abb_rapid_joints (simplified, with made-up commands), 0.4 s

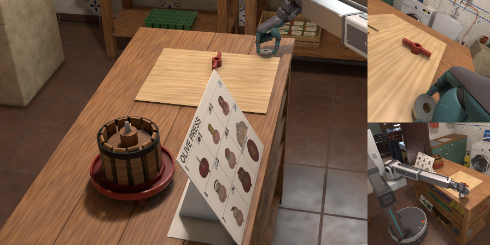R joints 60 80 285 39 -75 -64, 534 -594 32, -1 23 -97, 100 0 -1, 23, tips 15 15 122, 16 75 123, 7 31 73, -8 28 67, -17 31 57. Torso joints 712. Base. Camera 286 1400 1137, 23 -78 -58, -97 -25 -5
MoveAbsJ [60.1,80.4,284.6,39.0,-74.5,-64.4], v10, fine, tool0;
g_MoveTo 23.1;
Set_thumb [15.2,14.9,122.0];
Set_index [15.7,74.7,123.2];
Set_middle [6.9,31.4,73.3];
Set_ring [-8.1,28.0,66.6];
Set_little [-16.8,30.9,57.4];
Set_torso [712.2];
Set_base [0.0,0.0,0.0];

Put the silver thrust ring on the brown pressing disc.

MoveAbsJ [54.9,83.3,227.6,38.0,-73.7,-58.4], v600, fine, tool0;
g_MoveTo 8.1;
Set_thumb [16.2,30.7,118.9];
Set_index [17.2,58.0,121.0];
Set_middle [6.9,32.5,69.8];
Set_ring [-8.2,28.3,63.6];
Set_little [-16.5,31.3,57.5];
Set_base [0.0,-0.1,0.0];
